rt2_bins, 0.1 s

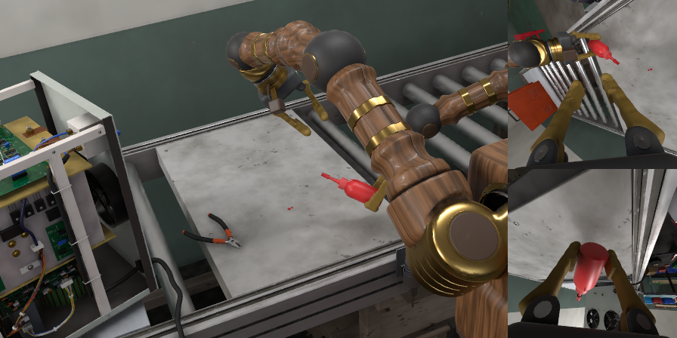R 518 83 76, 22 42 -88, -81 58 8, 38. L 577 191 272, -14 -55 -82, 13 81 -57, 30. Camera -462 639 876, 81 -24 -53, -35 -93 -11

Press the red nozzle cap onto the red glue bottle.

0 126 126 126 115 135 124 193 128 128 128 128 128 128 179
